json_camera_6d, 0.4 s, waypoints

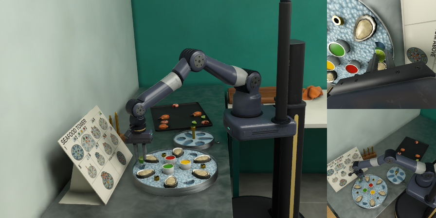R -98 207 1562, 7 95 32, -99 3 15, 22. Base. Camera 761, -7 -95 -32
{"arm": {"position": [-0.098, 0.207, 1.562], "rotation": [-0.132, 0.325, -0.936, -0.989, 0.025, 0.148], "gripper": 0.022}, "base": [0.000, 0.000, 0.000]}

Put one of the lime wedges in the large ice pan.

{"arm": {"position": [-0.100, 0.211, 1.556], "rotation": [-0.139, 0.322, -0.937, -0.988, 0.020, 0.154], "gripper": 0.018}, "base": [0.000, 0.000, 0.000]}
